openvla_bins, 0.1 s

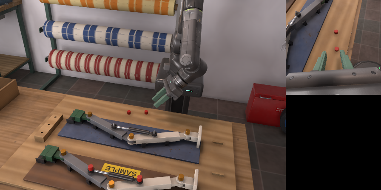R 58 28 1115, -69 64 33, -11 -55 83, 36. Base. Camera 717, 3 -84 -55

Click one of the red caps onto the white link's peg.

129 128 131 128 128 128 83 128 128 128
